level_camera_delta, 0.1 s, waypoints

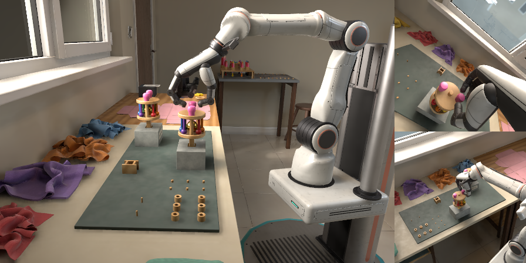R -13 222 966, 0 100 0, -100 0 2, 19, tips 24 39 154, 25 95 156, 9 62 105, -14 57 93, -30 56 85. Base. Camera 410, 0 30 95, 100 -1 0

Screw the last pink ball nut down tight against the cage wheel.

R500500500500500500492t500504500i500492500m500500500r500500499l500500499 B500500500
